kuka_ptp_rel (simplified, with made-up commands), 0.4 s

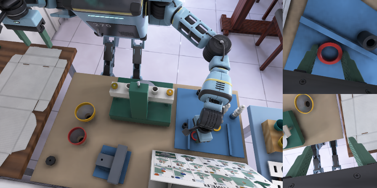R joints 151 34 -80 95 118 -112 69, 458 -163 405, 0 1 -100, -1 -100 -1, 73. L joints 108 56 -87 66 86 -79 -66, 584 491 19, 0 0 -100, -97 -25 0, 47. Torso joints 325. Base. Camera 887 277 871, -50 -8 -86, -14 99 -1

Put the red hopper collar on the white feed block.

R: PTP_REL {A1 0.10, A2 0.01, A3 0.05, A4 -0.01, A5 0.06, A6 -0.06, A7 0.02}
L: PTP_REL {A1 2.85, A2 1.43, A3 -0.18, A4 2.61, A5 0.45, A6 -2.46, A7 1.85}
L: GRIP(36.8)
